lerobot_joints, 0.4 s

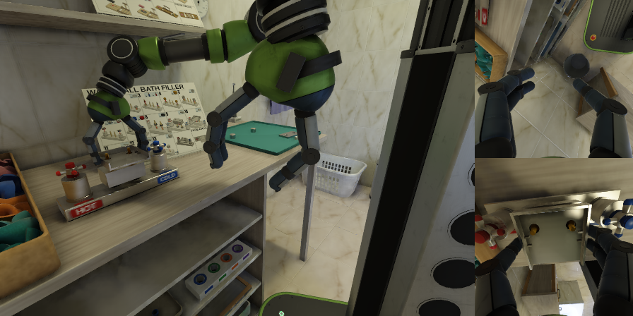R joints -20 20 64 30 -57 130, 583 8 122, -2 -1 -100, -50 -87 2, 94, tips 0 -56 145, 12 55 147, -12 55 147. L joints 0 -44 136 0 -110 -1, 210 221 202, 37 0 -93, -93 0 -38, 60, tips 0 39 145, 12 -38 146, -12 -38 146. Torso joints 836. Base. Camera 164 476 314, 21 -91 -36, -98 -22 -2
{"right_j1.pos": -19.7, "right_j2.pos": 19.9, "right_j3.pos": 64.3, "right_j4.pos": 29.7, "right_j5.pos": -56.5, "right_j6.pos": 129.6, "right_grip.pos": 75, "right_thumb_x.pos": 0.0, "right_thumb_y.pos": -55.9, "right_thumb_z.pos": 145.4, "right_index_x.pos": 11.5, "right_index_y.pos": 55.1, "right_index_z.pos": 146.8, "right_middle_x.pos": -11.5, "right_middle_y.pos": 55.3, "right_middle_z.pos": 146.7, "left_j1.pos": 0.4, "left_j2.pos": -44.0, "left_j3.pos": 135.8, "left_j4.pos": 0.0, "left_j5.pos": -109.7, "left_j6.pos": -0.6, "left_grip.pos": 47, "left_thumb_x.pos": 0.0, "left_thumb_y.pos": 38.9, "left_thumb_z.pos": 145.2, "left_index_x.pos": 11.5, "left_index_y.pos": -37.8, "left_index_z.pos": 146.5, "left_middle_x.pos": -11.5, "left_middle_y.pos": -37.8, "left_middle_z.pos": 146.5, "t1.pos": 836.4, "forward.pos": 0.0, "left.pos": 0.0, "turn_left.pos": 0.0}

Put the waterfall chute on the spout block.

{"right_j1.pos": -19.6, "right_j2.pos": 20.4, "right_j3.pos": 61.4, "right_j4.pos": 30.5, "right_j5.pos": -54.4, "right_j6.pos": 127.9, "right_grip.pos": 63, "right_thumb_x.pos": 0.0, "right_thumb_y.pos": -32.4, "right_thumb_z.pos": 145.0, "right_index_x.pos": 11.5, "right_index_y.pos": 35.2, "right_index_z.pos": 146.8, "right_middle_x.pos": -11.5, "right_middle_y.pos": 36.4, "right_middle_z.pos": 146.8, "left_j1.pos": 0.2, "left_j2.pos": -44.0, "left_j3.pos": 135.8, "left_j4.pos": 0.0, "left_j5.pos": -109.7, "left_j6.pos": -0.5, "left_grip.pos": 48, "left_thumb_x.pos": 0.0, "left_thumb_y.pos": 39.3, "left_thumb_z.pos": 145.1, "left_index_x.pos": 11.5, "left_index_y.pos": -38.6, "left_index_z.pos": 146.5, "left_middle_x.pos": -11.5, "left_middle_y.pos": -38.6, "left_middle_z.pos": 146.5, "t1.pos": 836.5, "forward.pos": -0.1, "left.pos": 0.0, "turn_left.pos": 0.0}
